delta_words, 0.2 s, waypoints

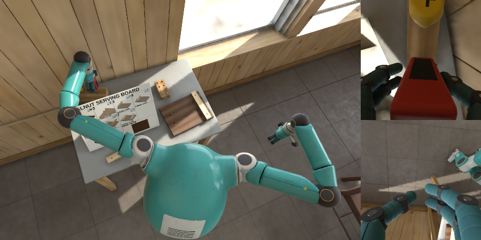R 592 1123 375, 0 100 0, -86 1 -51, 13, tips 0 -16 145, 12 14 146, -12 14 146. L -370 1203 684, -1 100 -1, -7 1 100, 54, tips 0 36 145, 12 -36 146, -12 -35 146. Base. Camera 1359, 9 92 38, 100 -9 0

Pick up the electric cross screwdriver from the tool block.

R right 0 open 1t500500500i500500500m500500500 L down 12 tipaway 0 open 4t500503500i500498500m500498500 B500500500
